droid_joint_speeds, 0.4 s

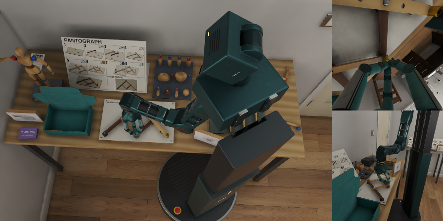R joints -40 9 86 -9 -89 -124, 297 241 866, -47 14 -87, -84 23 49, 0, tips 0 -6 152, 8 4 154, -8 5 153. Torso joints 812. Base. Camera -245 355 2328, 36 -19 -92, -48 -88 0

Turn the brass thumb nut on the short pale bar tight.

[0.04, -0.29, 0.32, -0.08, -0.34, 1.78, 1.00, 0.000, 0.013, -0.007, -0.017, -0.009, -0.008, 0.017, -0.009, -0.009, -0.001, 0.000, 0.000, 0.000]
